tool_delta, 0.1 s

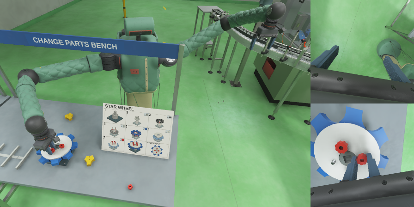R -545 858 574, 0 100 0, -10 0 -100, 23. L 669 456 1074, 0 100 0, -99 0 -14, 110. Base. Camera 970, 2 66 75, 100 -3 0

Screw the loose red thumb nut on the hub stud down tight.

R500499499499500554477 L500500500 B500500500
